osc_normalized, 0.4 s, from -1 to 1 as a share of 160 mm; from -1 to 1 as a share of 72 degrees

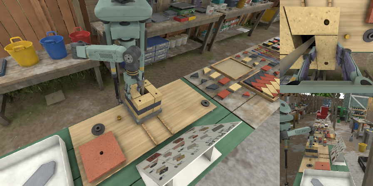R 633 17 176, 0 0 -100, 42 -91 0, 54. Base. Camera 1176 -17 715, -70 9 -70, 12 99 1

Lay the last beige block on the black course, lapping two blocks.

[-0.003, -0.003, -0.020, 0.000, 0.000, 0.000, 0.27, 0.000, 0.000, 0.000]
